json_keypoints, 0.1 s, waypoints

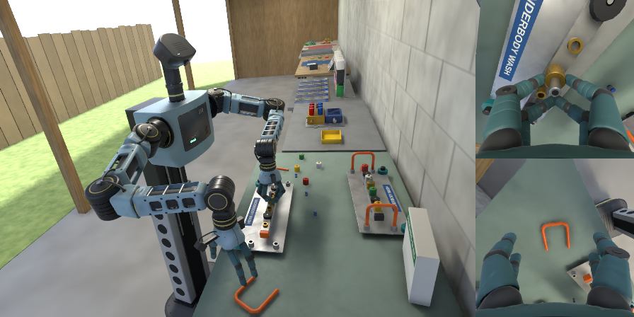R 459 -417 1019, 0 1 -100, -91 42 0, 112, tips 18 -65 131, 19 65 131, -19 65 131, -19 -65 131. L 409 17 933, 7 -8 -99, 73 68 0, 23, tips 18 20 130, 19 -19 130, -19 -5 125, -19 6 125. Base. Camera 797 -918 1607, -44 79 -43, 89 43 -12
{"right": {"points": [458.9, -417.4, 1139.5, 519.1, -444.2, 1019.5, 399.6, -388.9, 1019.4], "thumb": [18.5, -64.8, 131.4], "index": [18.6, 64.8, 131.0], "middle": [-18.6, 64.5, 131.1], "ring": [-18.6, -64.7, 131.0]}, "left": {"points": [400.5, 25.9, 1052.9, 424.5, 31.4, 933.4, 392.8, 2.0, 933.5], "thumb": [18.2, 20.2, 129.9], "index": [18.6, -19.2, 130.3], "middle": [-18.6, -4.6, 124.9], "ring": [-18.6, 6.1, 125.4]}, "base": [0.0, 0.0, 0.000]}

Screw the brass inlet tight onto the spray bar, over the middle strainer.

{"right": {"points": [458.7, -416.7, 1139.4, 519.1, -443.5, 1019.6, 399.3, -389.0, 1019.3], "thumb": [18.5, -64.1, 131.0], "index": [18.6, 64.2, 131.0], "middle": [-18.6, 64.6, 130.7], "ring": [-18.6, -64.8, 130.9]}, "left": {"points": [399.8, 25.6, 1052.9, 418.3, 24.5, 933.4, 395.5, 7.2, 933.5], "thumb": [18.2, -3.7, 119.9], "index": [18.6, 13.8, 112.3], "middle": [-18.6, 13.3, 114.8], "ring": [-18.6, -12.7, 115.4]}, "base": [0.0, 0.3, 0.000]}
